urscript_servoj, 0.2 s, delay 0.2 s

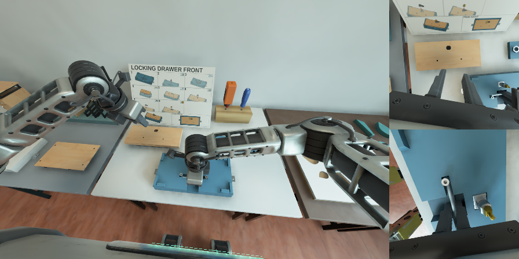R joints 66 12 -101 104 -117 80 7, 303 21 33, 0 1 -100, 100 0 0, 10. L joints 42 56 -39 124 -119 94 35, 425 233 196, 33 -9 -94, -29 -96 -1, 34. Torso joints 463. Base. Camera 117 7 533, 65 6 -76, 9 -100 0
servoj([1.1605, 0.2079, -1.7700, 1.8200, -2.0379, 1.4023, 0.1225]) # right
rq_move(232) # right
servoj([0.7358, 0.9718, -0.6739, 2.1712, -2.0724, 1.6489, 0.6027]) # left
rq_move(176) # left
set_torso([0.463])
set_base([0.000, 0.000, 0.0000])

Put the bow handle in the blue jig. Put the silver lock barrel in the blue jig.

rq_move(197) # right
set_base([0.000, 0.000, -0.0002])
